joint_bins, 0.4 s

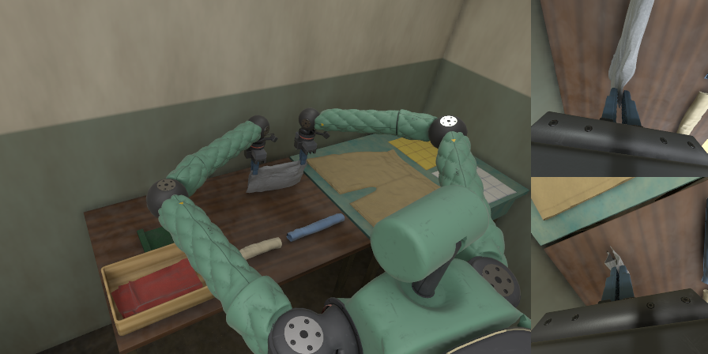R joints 108 31 -117 81 -72 75 -48, 923 -184 145, 1 0 -100, -100 -3 -1, 3. L joints 92 23 -91 78 91 -90 -34, 916 38 143, 0 1 -100, -100 -3 0, 10. Torso joints 592. Camera -224 486 1073, 72 -32 -62, -35 -93 7

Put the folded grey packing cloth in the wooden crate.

132 118 133 135 130 130 139 10 132 151 129 150 132 125 133 12 126
